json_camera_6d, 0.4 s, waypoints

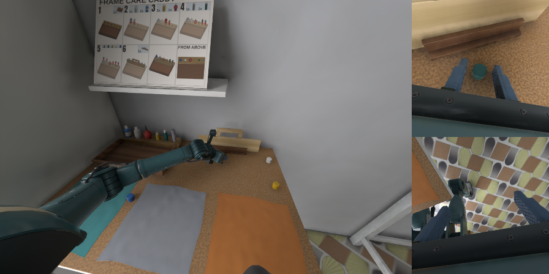R 405 237 175, -1 84 55, 95 18 -26, 110. L 75 91 681, 50 22 84, 75 37 -54, 44. Base. Head 18 33. Camera 474, 0 -84 -55
{"right": {"position": [0.405, 0.237, 0.175], "rotation": [0.310, -0.517, 0.798, 0.951, 0.175, -0.256], "gripper": 0.110}, "left": {"position": [0.075, 0.091, 0.681], "rotation": [0.429, -0.903, -0.018, 0.755, 0.369, -0.542], "gripper": 0.044}, "base": [0.000, 0.000, 0.000], "head": [0.314, 0.578]}

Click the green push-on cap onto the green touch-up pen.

{"right": {"position": [0.405, 0.237, 0.175], "rotation": [0.310, -0.517, 0.798, 0.951, 0.175, -0.255], "gripper": 0.110}, "left": {"position": [0.075, 0.097, 0.684], "rotation": [0.428, -0.903, -0.017, 0.755, 0.368, -0.542], "gripper": 0.043}, "base": [0.000, 0.000, 0.000], "head": [0.313, 0.578]}
